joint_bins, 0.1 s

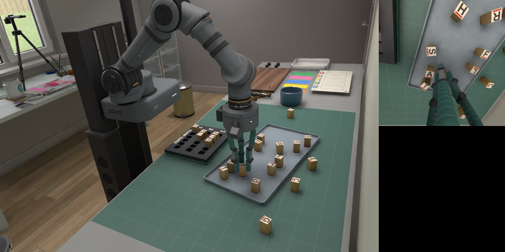R joints 63 -66 42 98 -13 47 -152, 528 -120 35, 0 -1 -100, 60 80 0, 24. Torso joints 738. Base. Camera 791 -808 546, -48 76 -44, 87 48 -11

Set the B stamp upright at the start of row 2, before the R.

128 128 127 128 128 129 127 27 128 128 128 128
